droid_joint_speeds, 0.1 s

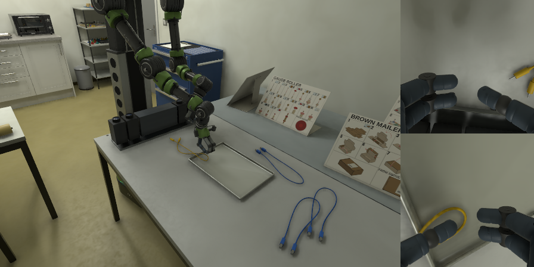R joints -8 36 33 5 -80 23, 670 -150 764, 44 -13 -89, 86 -24 46, 22, tips 0 -20 129, 12 19 131, -12 19 130. L joints -21 5 86 39 -83 100, 456 2 812, 0 0 -100, -15 -99 0, 22, tips 0 20 129, 12 -19 131, -12 -19 131. Torso joints 695. Base. Camera 1242 -967 1479, -52 68 -51, 78 62 3

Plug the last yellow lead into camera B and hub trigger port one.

[0.00, -0.22, 0.57, 0.15, -0.40, 0.26, 0.83, 0.000, 0.000, 0.000, 0.000, 0.000, 0.000, 0.000, 0.000, 0.000, 0.00, 0.00, 0.00, 0.00, 0.00, 0.00, 0.83, 0.000, 0.000, 0.000, 0.000, 0.000, 0.000, 0.000, 0.000, 0.000, 0.000, 0.000, 0.000, 0.00]
